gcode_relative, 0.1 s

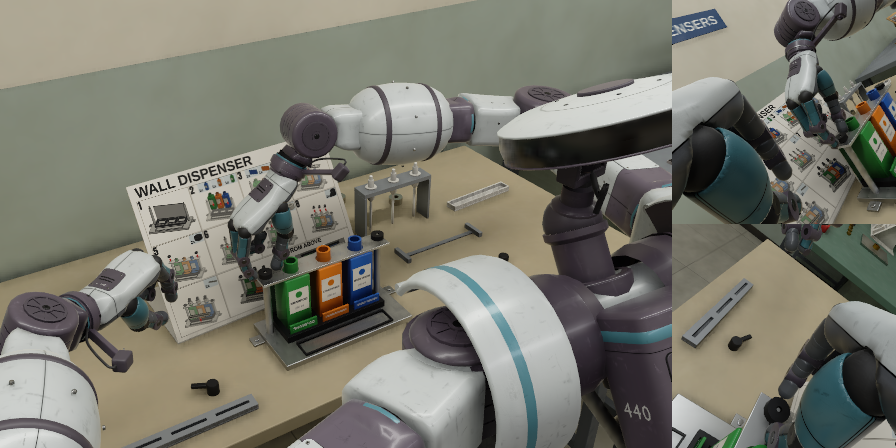R 609 255 958, 1 -1 -100, -14 99 -1, 14, tips 21 34 153, 23 83 155, 9 54 90. L 504 451 1014, 42 -41 -81, -58 57 -58, 4, tips 21 -41 153, 24 -76 155, 8 -54 93. Base. Camera -383 575 1671, 77 -36 -52, -43 -90 -2

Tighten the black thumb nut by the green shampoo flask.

T1 G91 G1 X-0.1 Y0.4 Z0.0 A0.1 B0.1 C1.8 S13.8
T2 G91 G1 X0.0 Y0.0 Z0.0 A0.0 B0.0 C0.0 S4.4
